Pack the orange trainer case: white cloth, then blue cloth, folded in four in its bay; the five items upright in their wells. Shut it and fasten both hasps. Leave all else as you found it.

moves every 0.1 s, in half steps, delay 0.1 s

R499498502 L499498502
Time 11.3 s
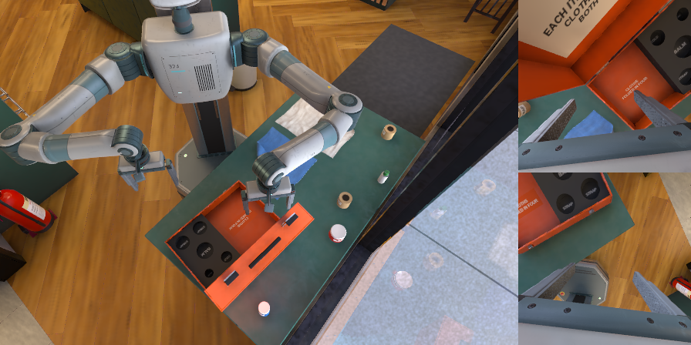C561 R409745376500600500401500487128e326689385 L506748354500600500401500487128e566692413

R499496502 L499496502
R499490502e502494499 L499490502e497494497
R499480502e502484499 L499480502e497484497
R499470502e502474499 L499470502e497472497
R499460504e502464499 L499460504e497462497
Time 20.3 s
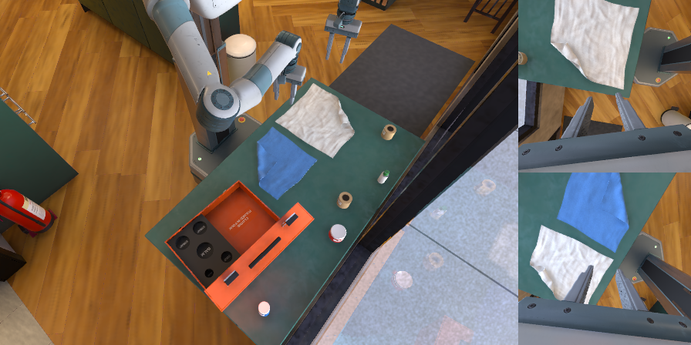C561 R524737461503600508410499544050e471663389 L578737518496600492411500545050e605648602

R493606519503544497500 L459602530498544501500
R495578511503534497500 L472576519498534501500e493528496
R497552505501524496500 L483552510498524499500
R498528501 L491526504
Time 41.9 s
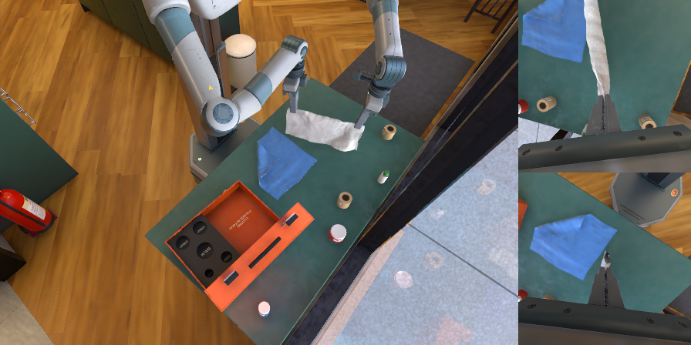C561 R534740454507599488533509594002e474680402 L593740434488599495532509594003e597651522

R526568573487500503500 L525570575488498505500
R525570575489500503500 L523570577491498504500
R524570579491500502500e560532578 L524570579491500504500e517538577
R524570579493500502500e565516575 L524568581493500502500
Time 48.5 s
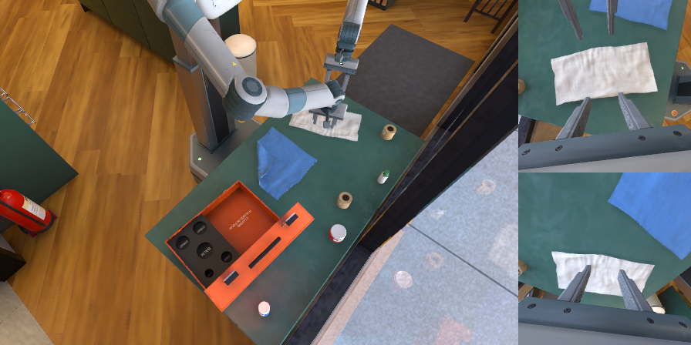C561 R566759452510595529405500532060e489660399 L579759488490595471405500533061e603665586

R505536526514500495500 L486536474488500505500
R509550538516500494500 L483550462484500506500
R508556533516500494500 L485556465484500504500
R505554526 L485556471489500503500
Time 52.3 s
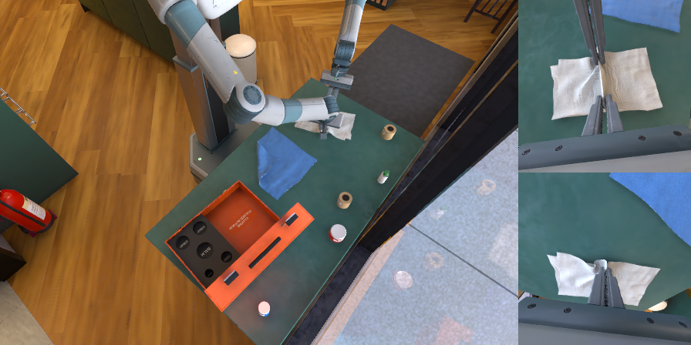C561 R568772458513591538406500533003e488673406 L576772479486591461406500533009e598675582

R468386466500506500500 L476386465500508500500
R464388457502508501500 L473388453500510500500e526454457
R459392443500512500500 L471392440500512500500e524456440
R452400425501516498500 L463400422499514498500e519462416
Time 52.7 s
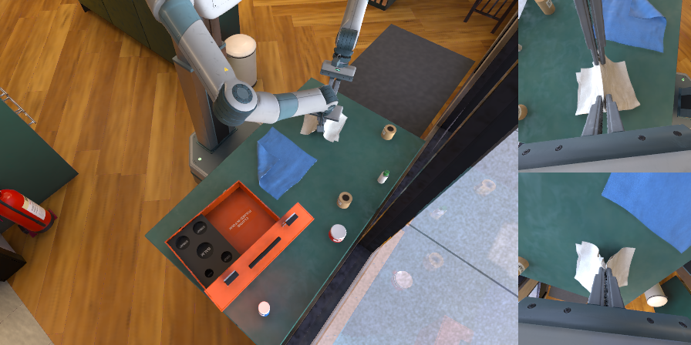C561 R564755452516591537407501537003e483662396 L572755474485591462407500537009e602669579

R443404410499522498500 L456406403499518496500
R437412396497524495500 L451414389497520495500
R433418389497526495500 L449420381497520495500
R431426386497526495500 L448426378497520495500
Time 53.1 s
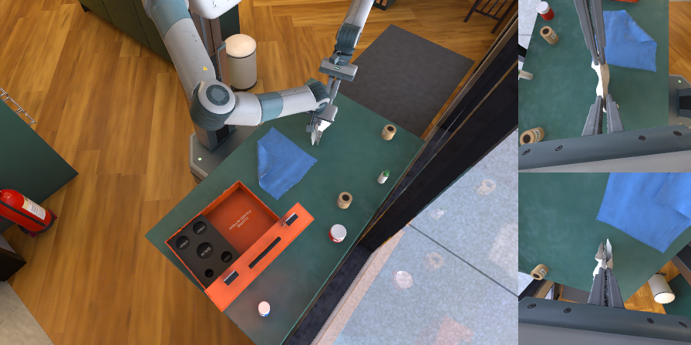C561 R555740438522591534412503548003e469651384 L566740458483591463411503546009e604663565

R433428387497526495500 L450428377498520493500
R436432392497526495500e396448464 L453430384498520493500
R442436401497524497500e402454472 L456436393497518495500
R452450423499518498500e422466481 L464448418497514497500
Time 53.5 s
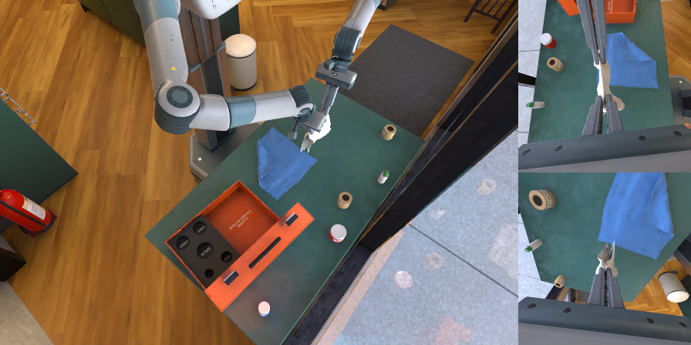C561 R545729420529591529420506560003e450643376 L559729438482591463417506555009e603659544

R467462447499512498500e447480490 L474464443497510497500
R481478472e474488495 L487480470
L497490489
L500496500
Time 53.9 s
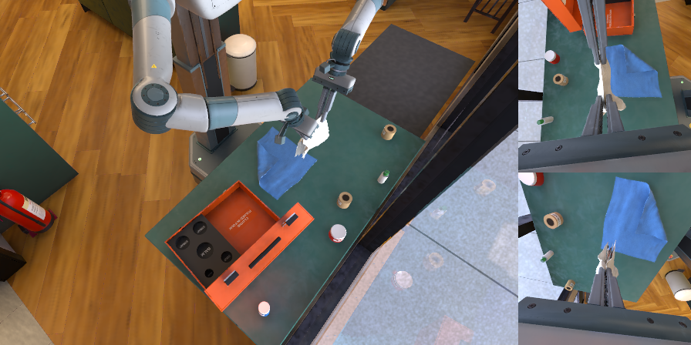C561 R540723411532591527424508565003e439638374 L554723429481591463420508560009e600656532

hold
hold
hold
hold
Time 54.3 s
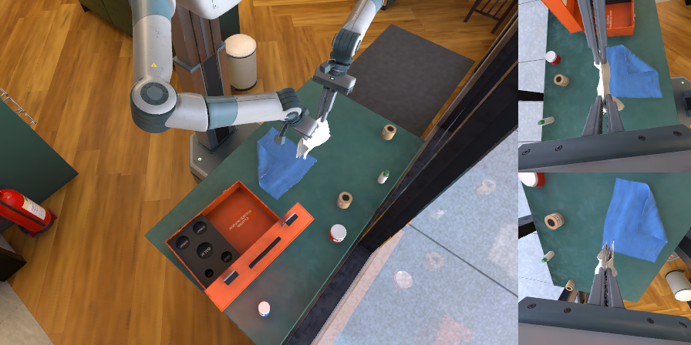C561 R540723410532591527424508565003e439638373 L555723428481591463420508560009e600656532

B500497500
B498488500
B496474499
R493498496500502500500 B494461499
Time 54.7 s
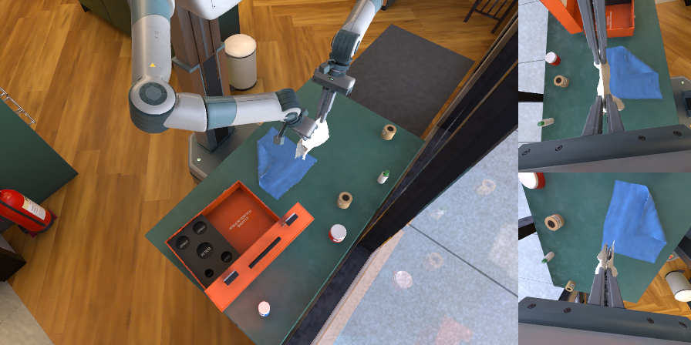C561 R539723409532591526424508565003e437638372 L553723427481591463420508560009e598656531

R488498492 B493450498
B492443497
B491439497
B491439497
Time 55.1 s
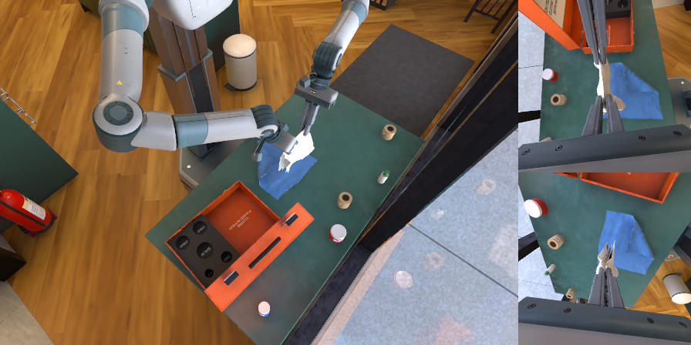C561 R521723394532591526425508566003e422638360 L535723411481591463421508561009e584656517

B492442498
B493449498
R503498505 B494459498
B495471498
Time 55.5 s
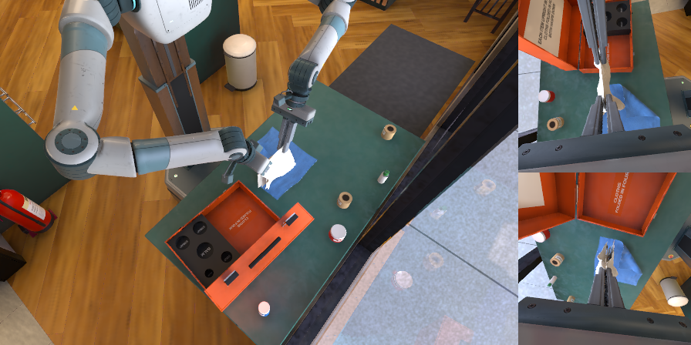C561 R502723377533591526426508566003e403638344 L517723395481591464421508561009e566656500

B498485499
hold
hold
hold
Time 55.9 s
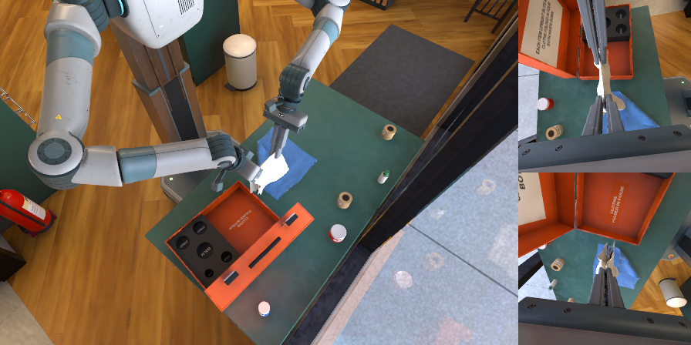C561 R498723374533591526426508567003e397638339 L513723392481591463421508561009e560656495

hold
hold
hold
hold
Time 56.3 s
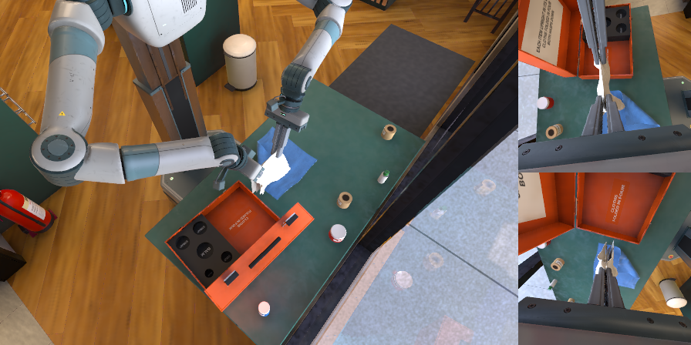C561 R498723374533591526426508567003e397638339 L513723392481591463421508561009e560656495

hold
hold
R496498493498502499500 L498498493
R490500477 L490500475498502499500
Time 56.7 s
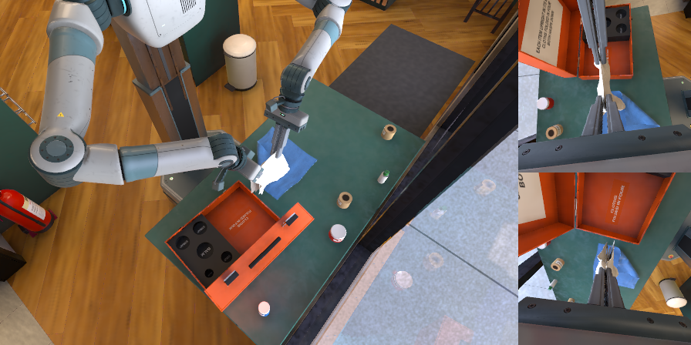C561 R498723374533591526426508567003e397638339 L513723392481591463421508561009e560656494

R479500449497506497500 L481500447497502497500
R469502423495510495500 L474502420495504495500
R464502403493512494500 L468502402493504494500
R460504394493514494500 L467502392494506492500
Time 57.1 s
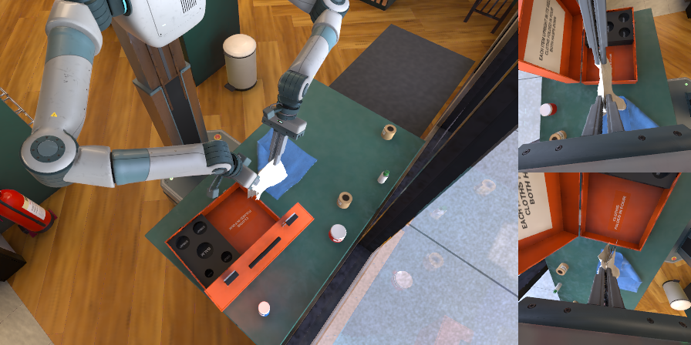C561 R495724363536591522429511570003e390638338 L510724381481591462423510563009e555656485

R459504390493514494500 L466502389494506492500
R459504390493514494500e446496502 L468502388492506492500
R457504389493514494500e454494502 L468502388492504492500
R460506394491514494500 L469506392491504494500
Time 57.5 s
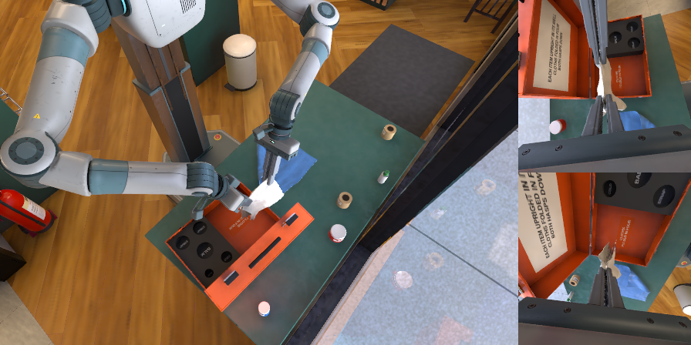C561 R489725348540590518434515574003e382638338 L505725365483590460425514565009e547657474

R472522414493512494500 L477520409493504494500
R484544438 L487540432
R495562465 L499558458
R497572487 L503570482e460532481
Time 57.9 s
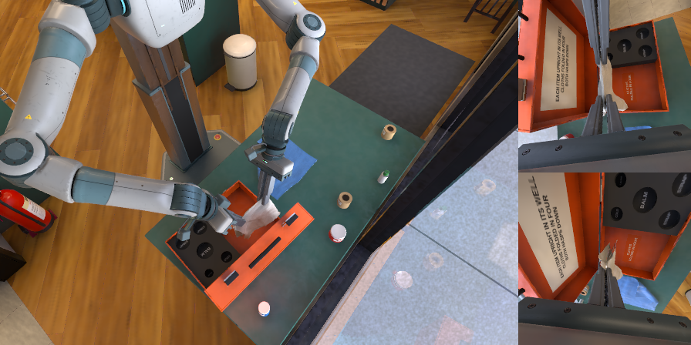C561 R485729334543589513439518577003e377638339 L501729350484590458427518566009e536657461

R489574510 L494576507e474536497
R475574531 L478576527
R461572543 L462574542
R453570552 L453570552
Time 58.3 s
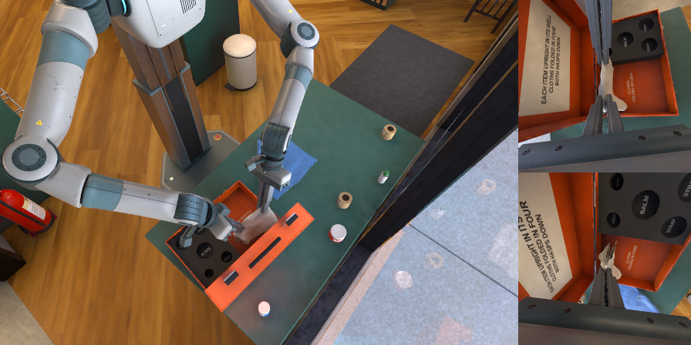C561 R483742335543589512439519577003e378644340 L500741350485589458427518566009e531663460

R450570555 L452570555
R450568555 L451570557
R452568555 L452572555
R452568555e483526510 L450570555
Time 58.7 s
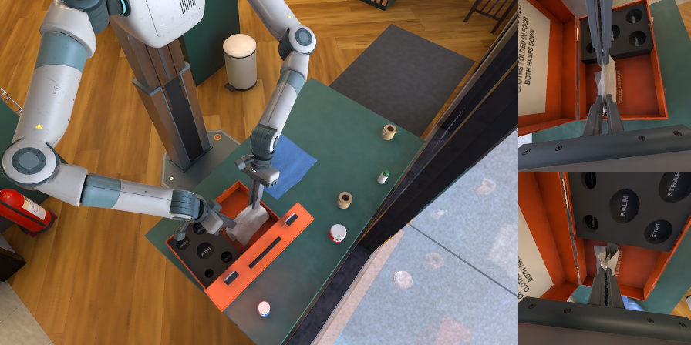C561 R475753343543589512439519577003e374648341 L492753358485589458427519566009e531671465

R451568557e485526510 L451568557
R449566557 L451566557
R449560557503498503500 L449562557503502503500
R450552555507496506500 L452554555505504505500
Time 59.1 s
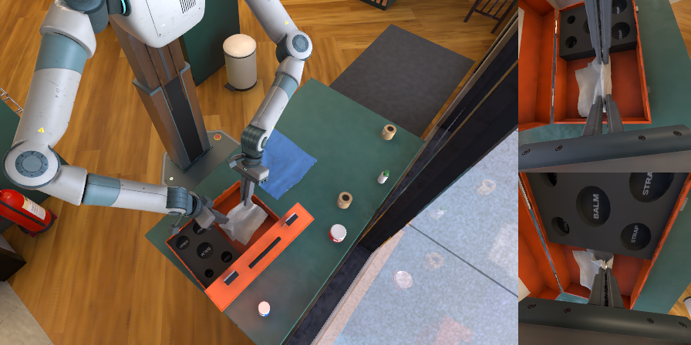C561 R467764351543589512439519577003e370652343 L485764367485589458427519566009e529679469

R458540547507496506500 L458542547507504506500
R467530537507496506500 L467532539507504506500e492514506
R481516524 L481518524
hold
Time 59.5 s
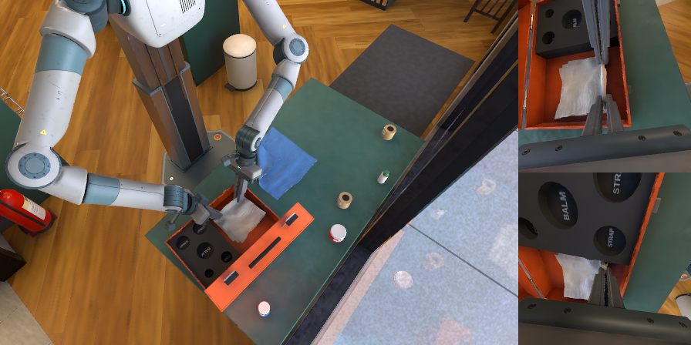C561 R461771358540590516437514576003e369656344 L478771373481590461428514568009e527684473

R496502507499500502500
L499498504
hold
hold
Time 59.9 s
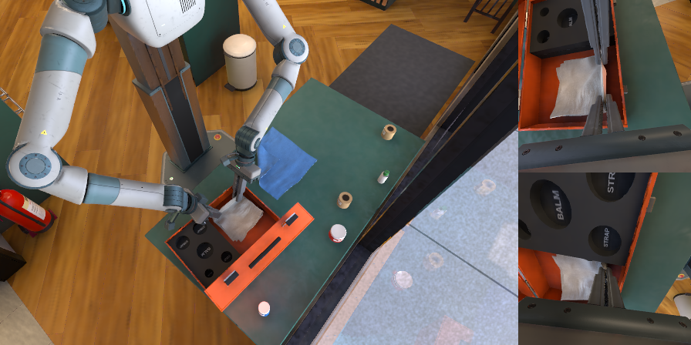C561 R460772359539590517437513576003e369656345 L477772374480590462428513568009e527684472

hold
R499498502500500500517 L499498502500500500511
hold
hold
hold
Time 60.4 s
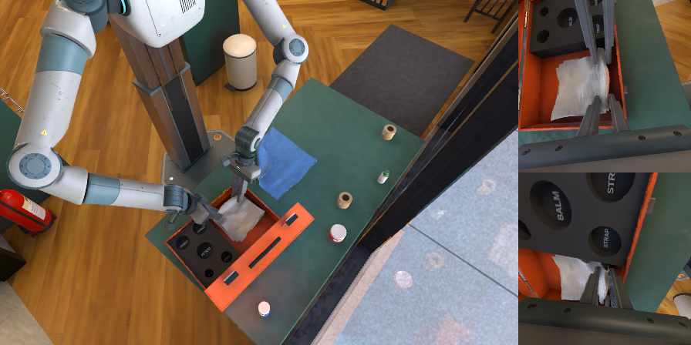C561 R460772359539590517437513576020e369656345 L477772374480590462428513568020e527684472

R499494502 L500490506
R498486501499500502500 L504478509501500498500
R494472498 L507460512502500499500
R488454497497500503500 L512438516505502497500
R487440494497500505500 L521424522507502498500
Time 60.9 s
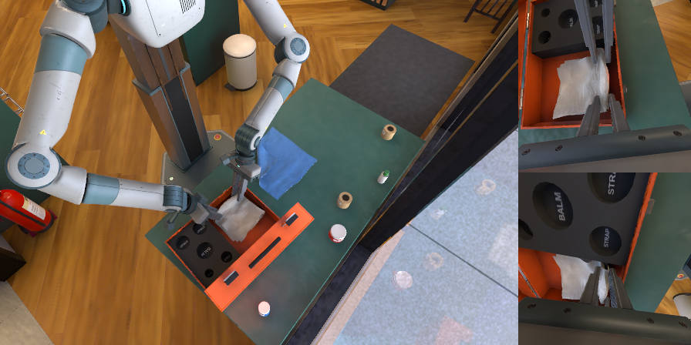C561 R460770358539591517436513576020e368655344 L477770375481591462428513568020e529683473

R486430492496498507500 L529416531509502496500
R499426498498498508500 L549422540511500497500
R516428502499494512500e518464486 L577434552515500500500
R542436511500492515500e550474482 L602448561518498501500
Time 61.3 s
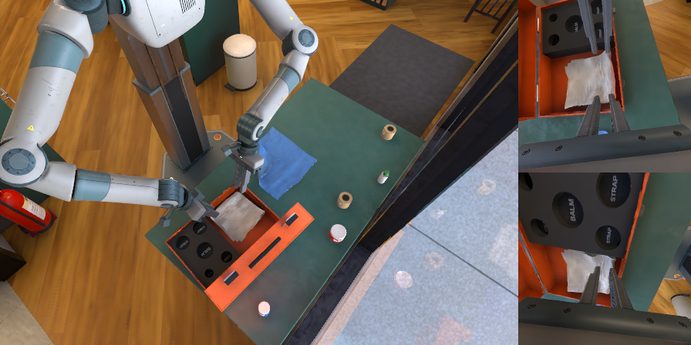C561 R458761357536592515436512576020e364650344 L482758379482592466429512569020e536676474

R569446521501490519500e593484479 L618460569522498504500
R587458530503488521530 L625470575520500501530
R598466537503488521500 L628476578518500501500e562454554
R600476544499490518500 L627486582516500496500
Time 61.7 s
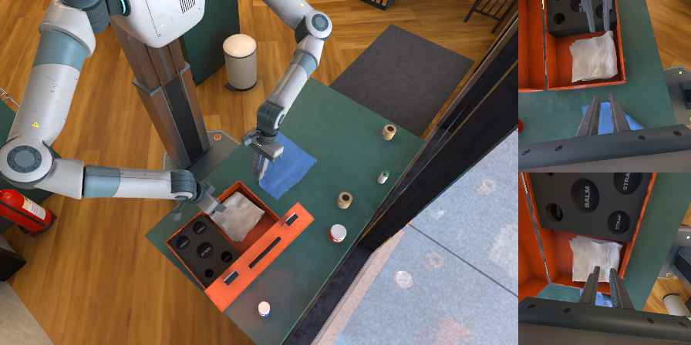C561 R467752359527595517431506573037e375646341 L499750389482595476428504569034e547668481

R600484550496494515500 L626494586514500493500
R599494556492498514500 L623502589510502492500
R598500558489502511500 L623506591510502492500
R596508559489502511500 L623508591509502490500e539478569
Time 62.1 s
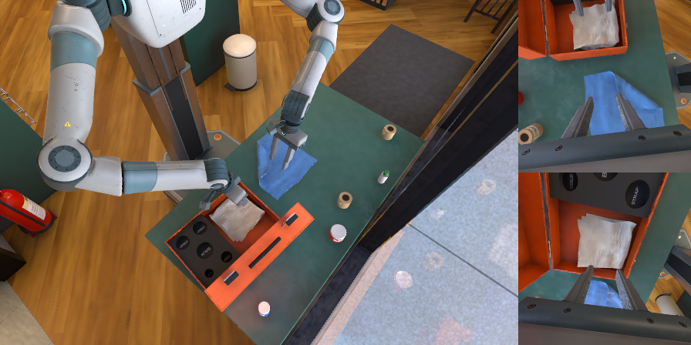C561 R483749366517597518428500569050e396647340 L519749402484597483428500570050e556663492

R595510561487502509500 L623508591509502490500e536476566
R590510557489502510500 L617508588509502490500e531476560
R579508552490502508500 L612508584508502492500
R563506542492502506500 L595508571508502492500
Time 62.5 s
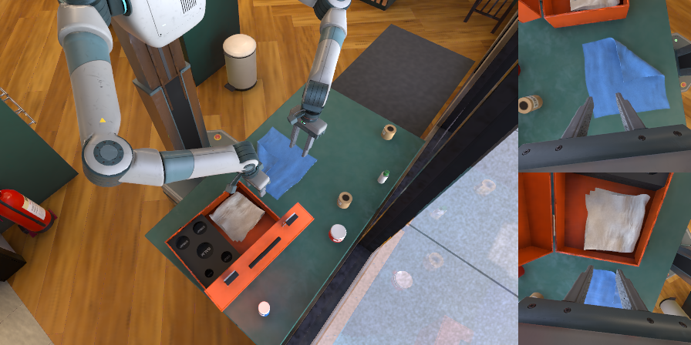C561 R498751375511599511429500570050e416650345 L539751416489599488429500570050e562659504

R544504530493502504500 L571504552
R528500520 L543502532
L520500518
hold
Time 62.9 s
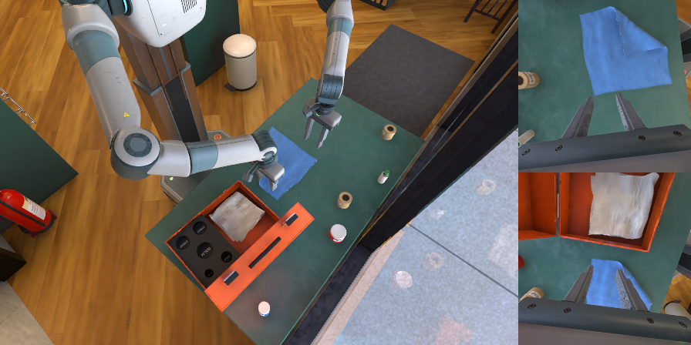C561 R507752381507599507430500571050e428651350 L552752426492599492430500571050e565657512

R499498502500500500500
hold
hold
hold
